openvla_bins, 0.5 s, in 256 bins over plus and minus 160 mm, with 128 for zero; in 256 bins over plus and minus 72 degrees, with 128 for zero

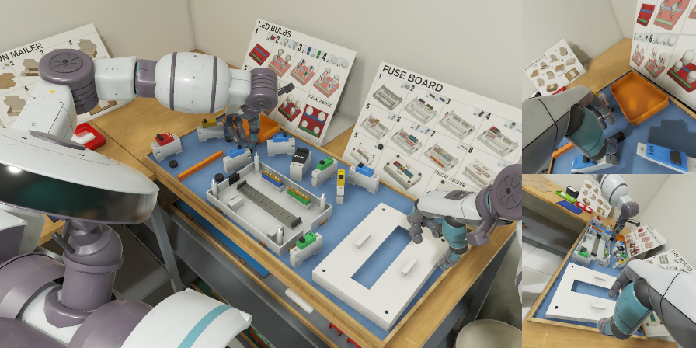R 325 141 827, 5 76 65, -47 -55 69, 30, tips 21 23 153, 22 93 155, 9 54 92. L -48 -102 1291, 6 76 65, 68 44 -58, 28, tips 21 -34 153, 33 -82 154, 9 -83 154. Camera 824, -6 -76 -65

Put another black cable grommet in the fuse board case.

128 128 128 128 128 128 63 128 128 128 128 128 128 128 128 128 129 133 131 127 127 127 61 128 128 128 128 128 128 128 128 128
